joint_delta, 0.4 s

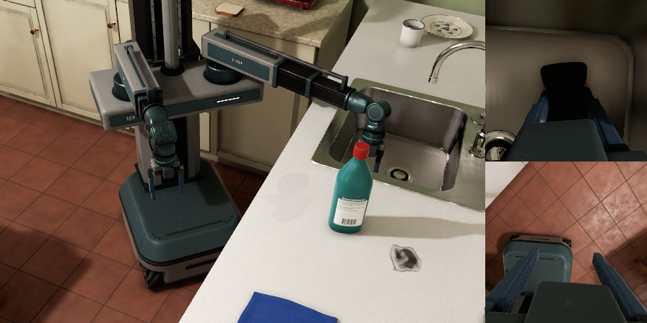R joints 0 5 16 0 -90 0, 472 -172 753, 0 0 -100, -1 -100 0, 79. L joints 31 107 110 19 -82 -67, 644 444 767, 28 -20 -94, -57 -82 1, 45. Torso joints 502. Camera 1739 -471 1971, -70 31 -64, 37 93 4

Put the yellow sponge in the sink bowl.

R500500500500500500500 L500500500500500500499 T498
